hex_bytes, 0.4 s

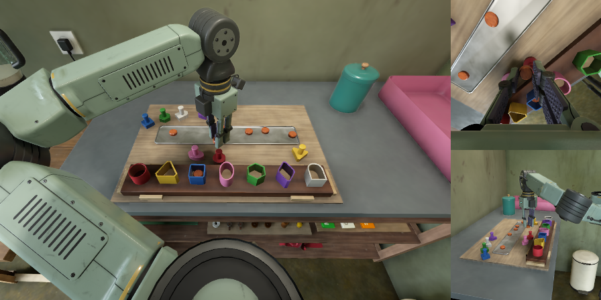R -21 377 369, 0 100 1, 70 1 -72, 25. Base. Head 0 50. Camera 1297, 0 76 65, 100 0 0

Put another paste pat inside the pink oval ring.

64CB16806800800800CBF800800800800800
